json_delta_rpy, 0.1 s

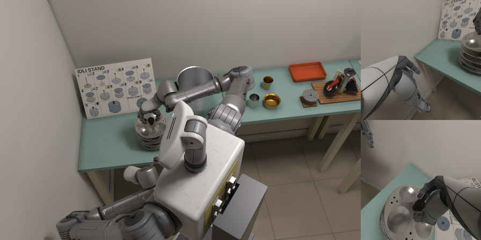R 518 -321 173, -1 -2 -100, 80 60 -2, 42, tips 14 22 134, 25 79 135, 7 80 135, -11 43 70. L 398 -44 145, 6 -25 -97, -97 -22 0, 61, tips 10 1 134, 16 -103 136, 7 -47 80, -11 -44 71. Base. Camera -208 413 1564, 35 -47 -81, -84 -54 -5

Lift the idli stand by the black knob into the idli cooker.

{"right": {"position": {"x": 0.9, "y": -1.7, "z": -0.9}, "rotation": {"roll": -0.6, "pitch": 0.4, "yaw": 10.5}}, "left": {"position": {"x": 0.3, "y": 0.4, "z": -0.1}}}
